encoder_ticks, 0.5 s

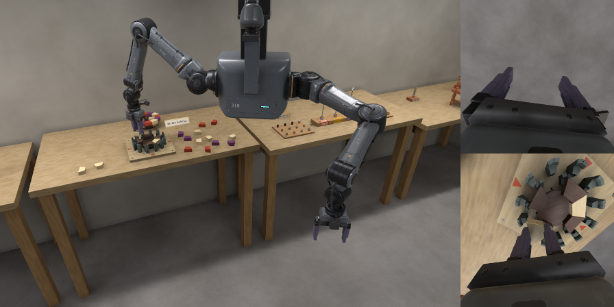R joints 12 136 -111 116 3 19 95, -65 -643 971, 0 0 -100, 32 95 0, 29. L joints 84 45 -105 79 -71 -1 124, 533 340 880, 0 0 -100, 0 100 0, 94. Torso joints 453. Base. Camera 1459 113 1782, -85 -13 -51, -14 99 -2
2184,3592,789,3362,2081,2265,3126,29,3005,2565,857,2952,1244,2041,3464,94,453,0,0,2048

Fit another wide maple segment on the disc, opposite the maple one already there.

2195,3571,756,3353,2101,2254,3087,21,3004,2565,857,2953,1244,2040,3464,94,453,0,0,2048
